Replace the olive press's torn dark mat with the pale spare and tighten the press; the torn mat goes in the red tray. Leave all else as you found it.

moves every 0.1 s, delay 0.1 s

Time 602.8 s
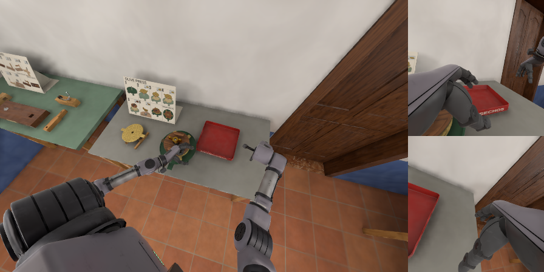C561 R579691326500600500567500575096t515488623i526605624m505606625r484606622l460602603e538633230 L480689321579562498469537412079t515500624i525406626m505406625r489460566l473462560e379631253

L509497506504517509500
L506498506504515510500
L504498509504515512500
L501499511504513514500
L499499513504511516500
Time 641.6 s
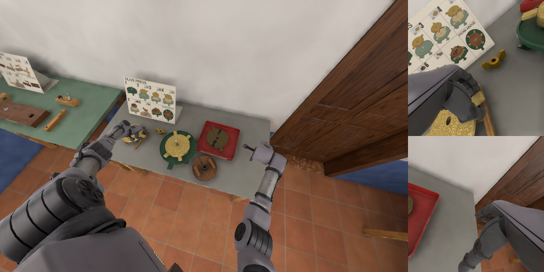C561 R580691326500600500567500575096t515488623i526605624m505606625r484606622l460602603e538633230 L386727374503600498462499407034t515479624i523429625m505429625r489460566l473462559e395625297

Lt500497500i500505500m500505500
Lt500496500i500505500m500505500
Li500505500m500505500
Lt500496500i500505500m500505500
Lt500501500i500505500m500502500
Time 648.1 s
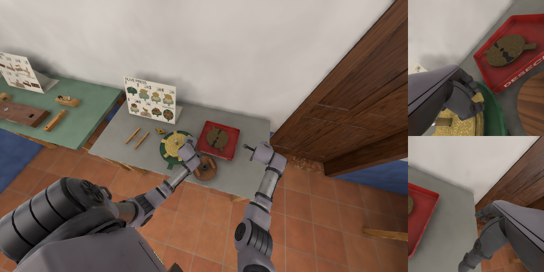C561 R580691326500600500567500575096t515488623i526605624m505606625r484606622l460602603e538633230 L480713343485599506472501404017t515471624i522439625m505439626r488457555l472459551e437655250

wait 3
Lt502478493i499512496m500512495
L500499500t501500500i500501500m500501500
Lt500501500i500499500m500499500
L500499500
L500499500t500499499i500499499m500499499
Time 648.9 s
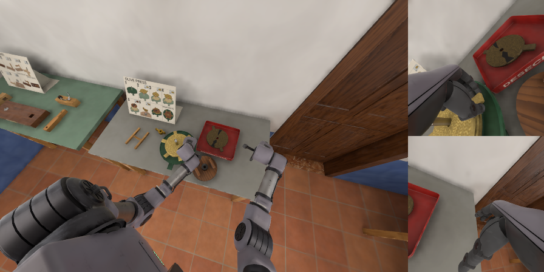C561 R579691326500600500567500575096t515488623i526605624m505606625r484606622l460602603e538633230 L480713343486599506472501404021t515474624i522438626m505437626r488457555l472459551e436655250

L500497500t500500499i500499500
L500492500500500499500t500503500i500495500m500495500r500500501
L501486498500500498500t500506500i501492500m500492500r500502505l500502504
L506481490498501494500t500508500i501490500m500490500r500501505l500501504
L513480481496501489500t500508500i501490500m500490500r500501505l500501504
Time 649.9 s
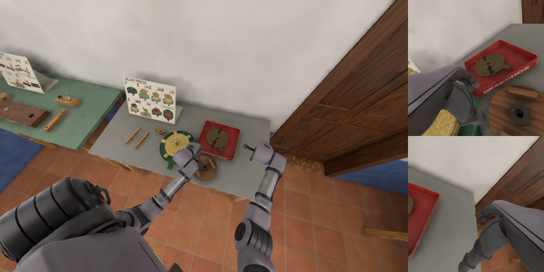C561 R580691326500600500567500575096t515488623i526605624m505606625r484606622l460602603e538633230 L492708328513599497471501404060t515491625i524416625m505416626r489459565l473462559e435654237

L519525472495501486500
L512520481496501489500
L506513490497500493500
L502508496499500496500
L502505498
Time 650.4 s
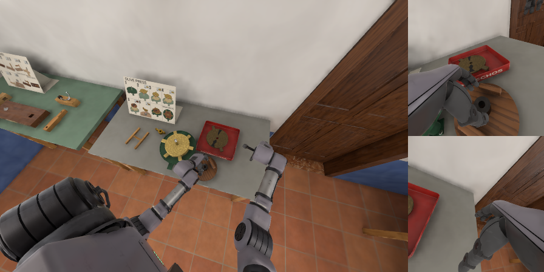C561 R579691326500600500567500575096t515488623i526605624m505606625r484606622l460602603e538633230 L501718315534593489470500405062t515492624i524415625m505415626r489460566l473462559e436653230

hold
hold
L500500500
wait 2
L500504500499500500500t500495500i500504500m500504500
L500509500t500494500i500505500m500505500
L500514500t500494500i500505500m500505500
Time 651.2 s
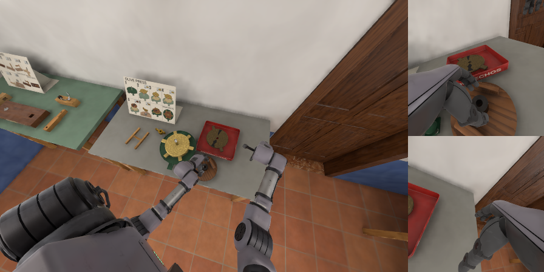C561 R579691326500600500567500575096t515488623i526605624m505606625r484606622l460602603e538633230 L502720314536593489470500405060t515491624i524415625m505416626r489460566l473462559e436653230

L500516500500501500500t500495500i500505500m500505500
L500514500t500496500i500505500m500506500
L500510501t500496500i500505500m500506500
L500506500t500496500i500505500m500506500
Lt500496500i500505500m500506500
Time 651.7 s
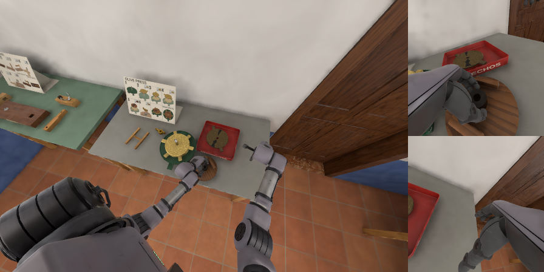C561 R580691326500600500567500575096t515488623i526605624m505606625r484606622l460602603e538633230 L502727314535593488469499405043t515483624i523424625m505425626r489460566l473462559e436654233

Lt500501500i500505500m500501500
Li500505500
Lt500499500i500501500m500502499
Lt501482497i499508498m500510497r500500499l500500499
Lt503466490i499516495m500517494r500500497l500500497
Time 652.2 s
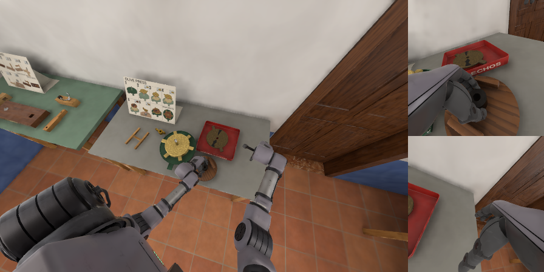C561 R580691326500600500567500575096t515488623i526605624m505606625r484606622l460602603e538633230 L502727314535593488469500405039t515482624i523429626m505428625r489460566l473462559e436654233

Lt505456483i498522493m500523491
Lt504461485i498520494m500521492r500500497l500500498
Lt504459484i498522493m500523491r500500497l500500498
Lt504458482m500524490l500500498
L499499500r500500497l500500498
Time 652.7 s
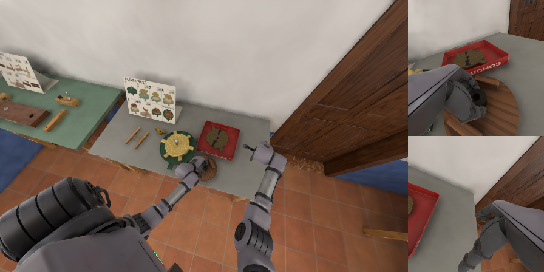C561 R580691326500600500567500575096t515488623i526605624m505606625r484606622l460602603e538633230 L502727314535593488469500405034t515479624i523430625m505429625r489460561l473462555e437654233

L499492500l500499498
L500483501500499500500i498523493r500499497l500499498
L500467502500495499500t505462486i498520494m500523491r500499497l500499498
L497454504500490499500t507458483i498522493m500525490
L491446507500487500500i498522492r500499498l500499499
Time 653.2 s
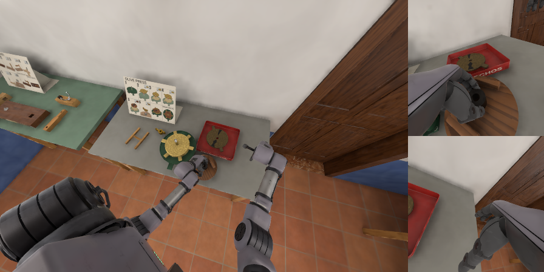C561 R580691326500600500567500575096t515488623i526605624m505606625r484606622l460602603e538633230 L501718314536593490474499403034t513478624i522430625m505428626r488459557l473461552e436653230

L487446510500485500500l500499499
L480448515500484500500r500498499
L474454520500484500500
L468460525500484500500
L464466528501484500500
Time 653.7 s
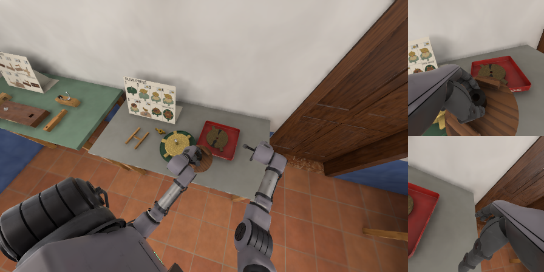C561 R579691326500600500567500575096t515488623i526605624m505606625r484606622l460602603e538633230 L492693322538593500501499400034t513478624i522431625m505429626r488457555l472460551e434652226

L459471531501483501500
L458478532500483501500t508458482
L456485534500483500500
L455491534500484500500
L456497533500485501500
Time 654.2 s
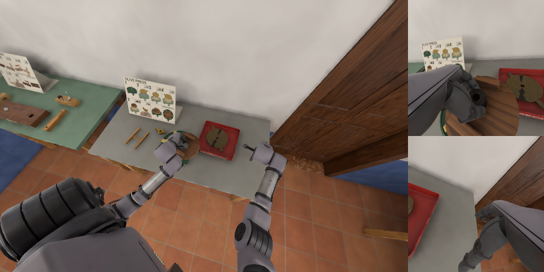C561 R580691326500600500567500575096t515488623i526605624m505606625r484606622l460602603e538633230 L470682338536593511531499405034t514478624i522431625m505429626r488457555l472460551e414651242

L462501529501486501500
L472505521501489501500
L482507513500493500500
L492505506500496500500
hold
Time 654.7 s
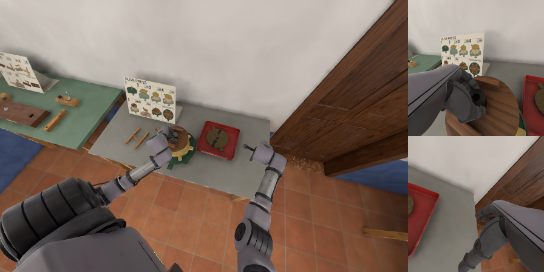C561 R580691326500600500567500575096t515488623i526605624m505606625r484606622l460602603e538633230 L455684350533593517549499413033t515478624i522431625m505429626r488457555l472460551e397644257

hold
hold
L501500501500499502500
L502502501499497503500
L503506501499497503500
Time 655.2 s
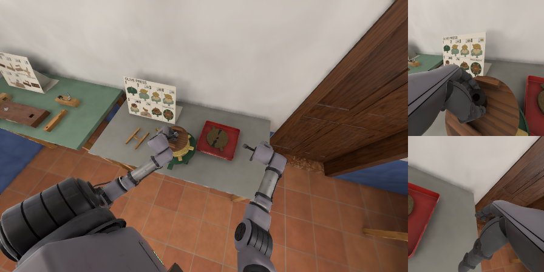C561 R579691326500600500567500575096t515488623i526605624m505606625r484606622l460602603e538633230 L455685350531593518550500414033t515478624i522431625m505429626r488457555l472460551e399644257

L502510501499497503500
L500517500
L500522500
L500526500
L500526500
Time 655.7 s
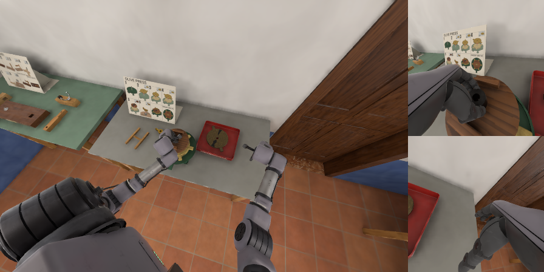C561 R579691326500600500567500575096t515488623i526605624m505606625r484606622l460602603e538633230 L455694350527594518553500415033t515478624i522431625m505429626r488457555l472460551e406648255

L500523500
L499516500
L500507501
hold
L500499500
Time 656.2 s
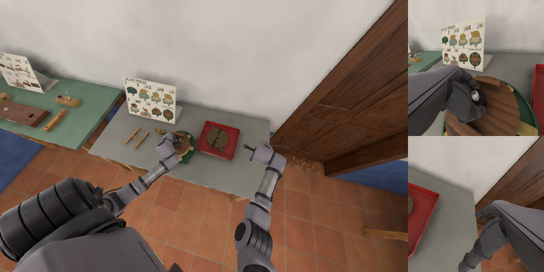C561 R579691326500600500567500575096t515488623i526605624m505606625r484606622l460602603e538633230 L455703350528594518553501415033t515478624i522431625m505429626r488457555l472460551e409650253

hold
L500500500t505467489i499517495m500519492
Lt501488498i500506499m500507498
L500499500t500501500i500499500m500499500
hold
L500499500i500499500m500499500
Lt500500499
L500497500t500502500i500498500m500498500
L500490500500501500500t500506500i501493500m500494500r500501503l500501502
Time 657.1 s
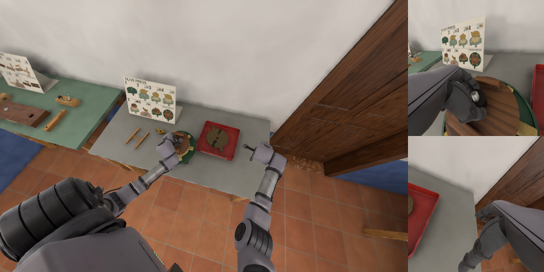C561 R580691326500600500567500575096t515488623i526605624m505606625r484606622l460602603e538633230 L455703350528594518553501415039t515481624i523428625m505427626r488457555l472460551e409650253

L498482501500502500500t500508500i501490500m500491499r500501505l500502505
L493472506499507503500i501491500m500492499r500501505l501502505
L487467513499512505500t500503500i500496500m500496500r500501505l500501505
L476478524499516507500m500499500r500501505l500500504
L467496533498518508500r500501504
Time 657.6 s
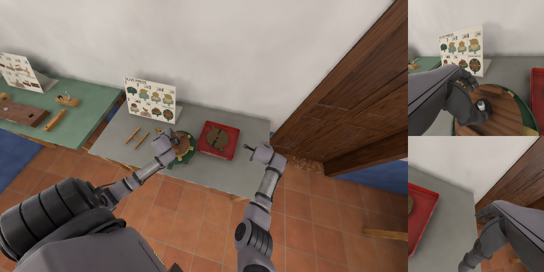C561 R580691326500600500567500575096t515488623i526605624m505606625r484606622l460602603e538633230 L453692353526595515545502411057t515489624i524418625m505417625r488458561l473462557e401646258

L463513536498519508500r500501503
L463522536499519508500
L465529532499518507500r500501501
L467532531499517507500
L469535530499518508500
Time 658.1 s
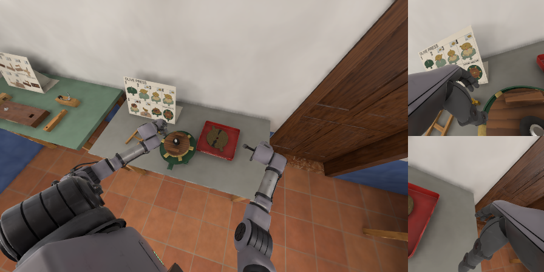C561 R579691326500600500567500575096t515488623i526605624m505606625r484606622l460602603e538633230 L433700372514599504509503400057t515489624i524418625m505417625r489460566l473462559e388632277

L471538528499518508500
L473539526500517507500
L477537523500516507500
L486527514500512506500
L493519507500507504500
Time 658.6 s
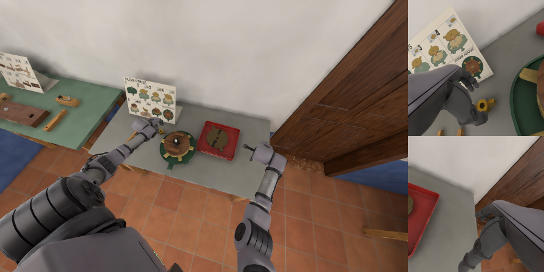C561 R579691326500600500567500575096t515488623i526605624m505606625r484606622l460602603e538633230 L419717385503600500481501402057t515489624i524418625m505417625r489460566l473462559e400635287

L497511503500504502500
L498506502
hold
L500502500
hold
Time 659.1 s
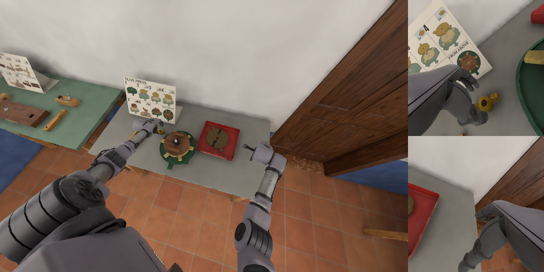C561 R579691326500600500567500575096t515488623i526605624m505606625r484606622l460602603e538633230 L416722387500600500473500404057t515489624i524418625m505417625r489460566l473462559e406636292

hold
hold
L500506499t500498500i500502500m500502500
L500512499499500500500t500494500i500505500m500505500
L500517500t500495500m500505500
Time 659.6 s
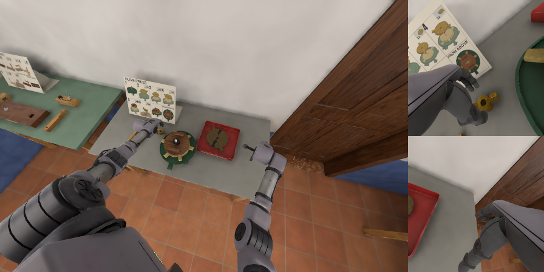C561 R579691326500600500567500575096t515488623i526605624m505606625r484606622l460602603e538633230 L416724387500600500473500404055t515488624i524419626m505418625r489460566l473462559e407636292

L499518501t500495500i500505500m500505500
L499517500t500496500i500505500m500505500
L500514499t500496500i500505500m500505500
L501508500t500496500i499505500m500505500
Lt500496500i499505500m500505500
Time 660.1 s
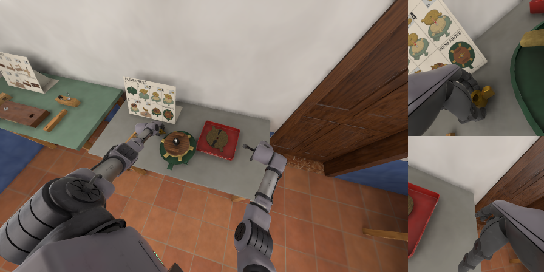C561 R580691326500600500567500575096t515488623i526605624m505606625r484606622l460602603e538633230 L416733386500600500474500404039t515481624i523427625m505427625r489460566l473462559e418635299

Lt500496500i499506500m500505500
Lt500496500i499506500m500505500
Lt500496500i499506500m500505500
Lt500501500i500502500m500501500
L499501499t501484496i499509497m500508497r500500499l500500499
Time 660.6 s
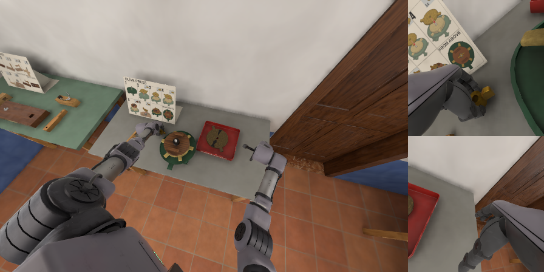C561 R579691326500600500567500575096t515488623i526605624m505606625r484606622l460602603e538633230 L417733387500600500473500404029t515477625i522434626m505433626r489460566l473462559e419635300

Lt503467488i499516494m500515493r500500497l500500497
Lt505457480i498522491m500521490
Lt505458481r500500497l500500498
Li498523491m500521490r500500497l500500498
L499498500r500500497l500500498
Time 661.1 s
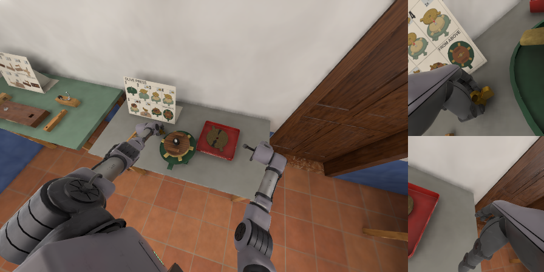C561 R580691326500600500567500575096t515488623i526605624m505606625r484606622l460602603e538633230 L416733387500600500474500404025t515474624i522435625m505434625r489460563l473462556e419635301

L499492500r500500497l500500498
L500482501
L502467500500497500500r500499497l500499498
L505455497500495500500
L512449489501493500500
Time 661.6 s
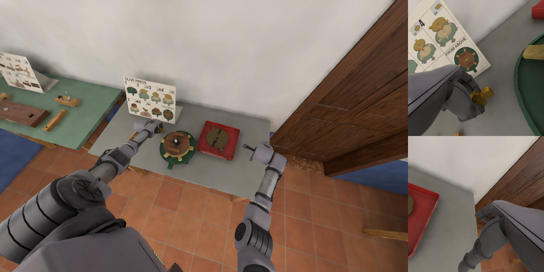C561 R580691326500600500567500575096t515488623i526605624m505606625r484606622l460602603e538633230 L417723386499600499476499403025t514474624i522436625m505433625r488459558l473461553e410636293

L520449483501491499500r500499499l500499498
L526454477500491499500
L530460474500491499500
L535465470500491499500r500499499l500499500
L538471466499491499500
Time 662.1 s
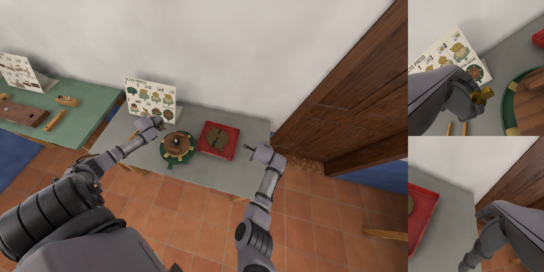C561 R579691326500600500567500575096t515488623i526605624m505606625r484606622l460602603e539633230 L429699375499600501491501400025t514474624i522436625m505434625r488458557l472460551e389631281

L539476464499491499500
L540479463499491500500
L539486465499492500500
L538492467499493499500
L529499475499495500500t507458480
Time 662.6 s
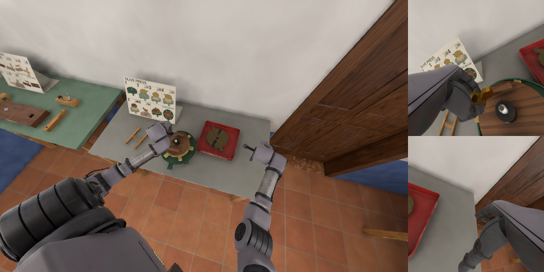C561 R580691326500600500567500575096t515488623i526605624m505606625r484606622l460602603e538633230 L448689356500600501507501400025t514474624i522436625m505434625r488457556l472460551e395640270

L519503484499496500500
L509503493
L503501498
hold
hold
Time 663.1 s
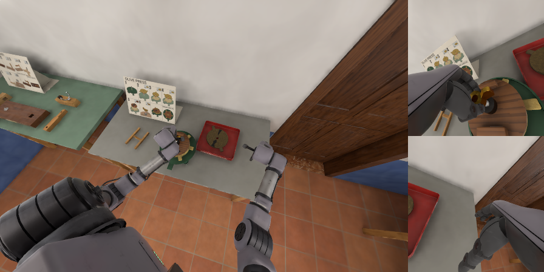C561 R579691326500600500567500575096t515488623i526605624m505606625r484606622l460602603e538633230 L455690350500600500512500401025t515474624i522436625m505434625r488457556l472460551e407648261

L502503501
L502507502500499500500
L502508501
L501507500
L500506500
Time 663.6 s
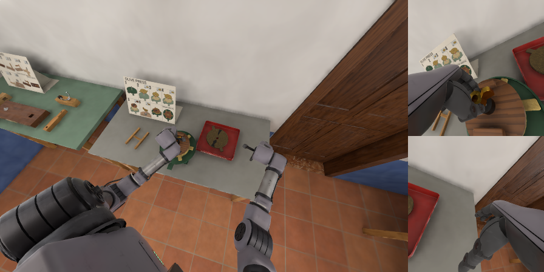C561 R580691326500600500567500575096t515488623i526605624m505606625r484606622l460602603e538633230 L456693351500600500513500401025t515474624i522436625m505434625r488457556l472460551e409649261

L500504501500503500500
L500502501500522500500
L500502500500544500500
L500502500500556499500
L500502501500557499500
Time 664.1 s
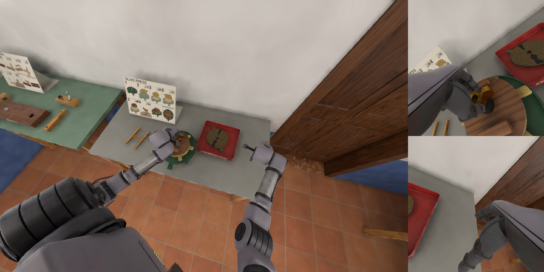C561 R579691326500600500567500575096t515488623i526605624m505606625r484606622l460602603e538633230 L456694350499600500472499404025t516474624i522436625m505434625r488457556l472460551e400644263

L500502501500554499500
L500502501500551499500
L500499502500536499500
L500496502500517499500
L501495502t502457480i498521492m500518492
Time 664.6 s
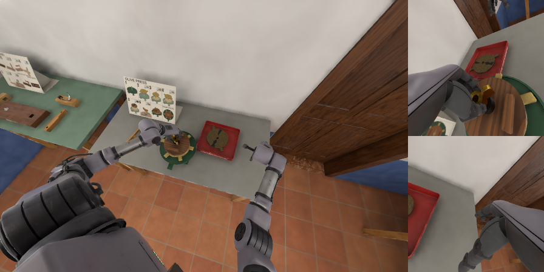C561 R579691326500600500567500575096t515488623i526605624m505606625r484606622l460602603e539633230 L456694350500600500411499454024t518475624i522436625m505435624r488457556l472460551e383626280

hold
hold
L501498503t501470490i499515495m500513495
Lt500493499i500504499m500503499
Lt501500500i500499500m500499500
L501497503t501500500
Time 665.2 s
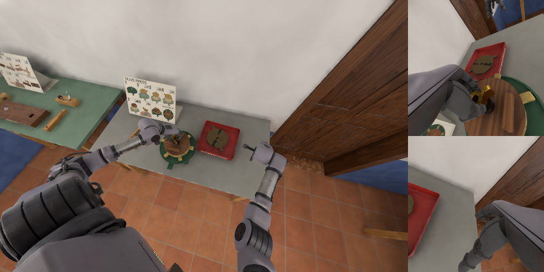C561 R579691326500600500567500575096t515488623i526605624m505606625r484606622l460602603e538633230 L456694350500600499411500455026t517476624i522436625m505435625r488457556l472460551e382625282

L502496508i500499500m500499500
L505496515t499499499i500499500m500499500
L508497526t498500499i500496500m500496500
L514496534t496498499i501493500m500493500r500501504l500501503
L528496530t496496499i501490500m500490500r500502506l501502505
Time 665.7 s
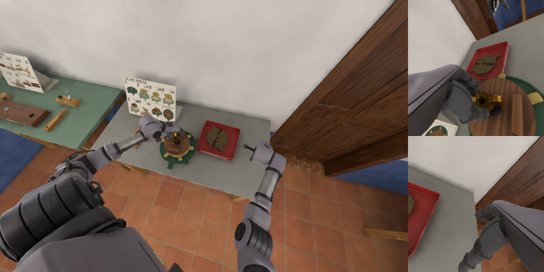C561 R579691326500600500567500575096t515488623i526605624m505606625r484606622l460602603e538633230 L457693355500600499411500455041t519488625i522433626m505432625r488457556l472460551e386627284

L540499513t498502500i501489500m500489500r500503507l501502506
L539502489t499507500i501489500m500489500r500501505l500502505
L528501470t500509500i501490500m500490500r500500504
L505501461t501512500i501490500m500489500
L484501462t502515499i501490500m500489500l500500501
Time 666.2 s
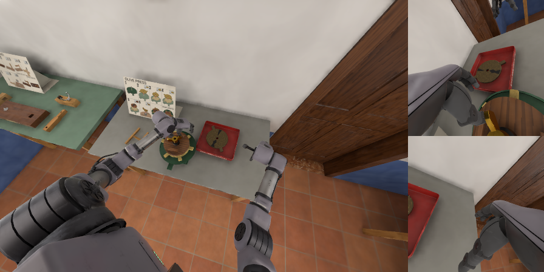C561 R580691326500600500567500575096t515488623i526605624m505606625r484606622l460602603e538633230 L473692358500600500410500455060t514491624i524416626m505416625r489460564l473463559e404640283

L466502480t502513499i501493500m500494500r500500501
L459502500t502510499
L467501524
L484501539
L510501540t499501500
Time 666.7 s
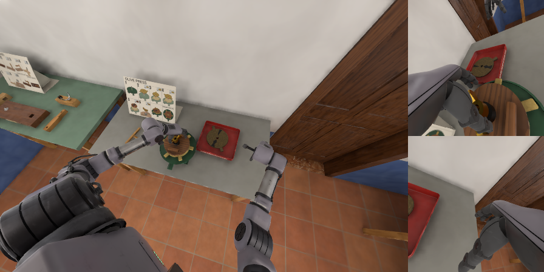C561 R579691326500600500567500575096t515488623i526605624m505606625r484606622l460602603e538633230 L459693352500600500411500455085t517506624i525406626m505406625r489460566l473463559e386628282

L529500528t498498500
L541500505t498495501
L538500483t499493501
L521500465t500493501
L499501458t502494501
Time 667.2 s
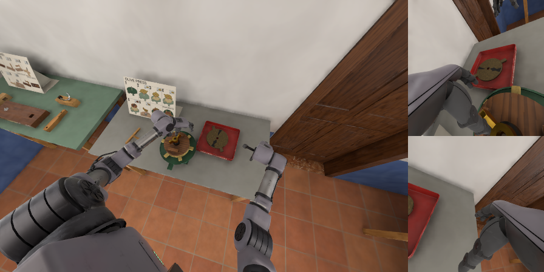C561 R579691326500600500567500575096t515488623i526605624m505606625r484606622l460602603e538633230 L472693360500600500410500456085t513506623i525406626m505406625r489460566l473463559e404639285

L475502467t503496501
L462502485
L463501511t503500500
L472501530t501502500
L494501541
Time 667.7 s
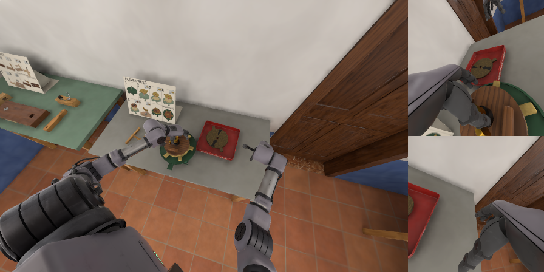C561 R579691326500600500567500575096t515488623i526605624m505606625r484606622l460602603e538633230 L461693350500600500410500455076t517497625i525406626m505406625r489460566l473463559e387630280

L516500538t498503499
L536500519t497502499
L542500497
L532500475t498498500
L515500462t500496501
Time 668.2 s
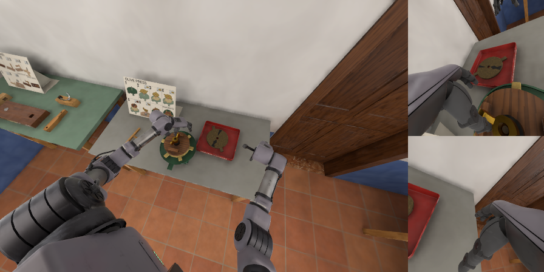C561 R579691326500600500567500575096t515488623i526605624m505606625r484606622l460602603e538633230 L470694362500600499410500455083t514504624i525406626m505406625r489460566l473463559e403638286

L489501461
L470502471t503498501
L460502495t503500500
L463501517t503502500
L480501535t501503499
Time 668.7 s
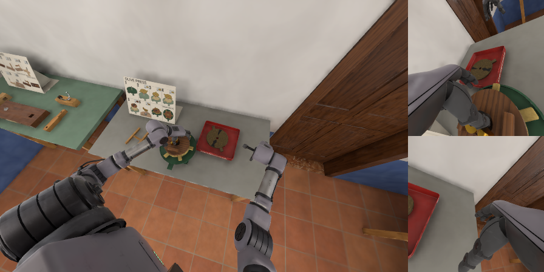C561 R579691326500600500567500575096t515488623i526605624m505606625r484606622l460602603e538633230 L463694348500600500410500455076t515497625i525406626m505406625r489460566l473463559e389633278

L501501541t499503499
L525500531t498503499
L539499514t497500500
L539500489
L527500470
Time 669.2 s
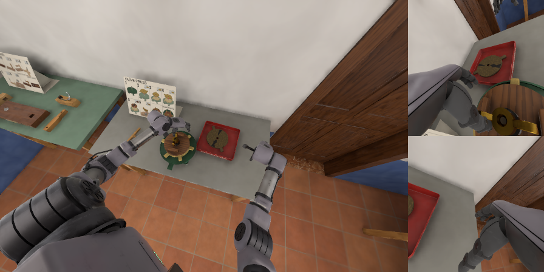C561 R579691326500600500567500575096t515488623i526605624m505606625r484606622l460602603e538633230 L467695363500600499411500455082t515503624i525406626m505406625r489460566l473463559e401637286

L503501460t501497501
L482501463t502497501
L465502482
L460502499t502501500
L472501506t502502500
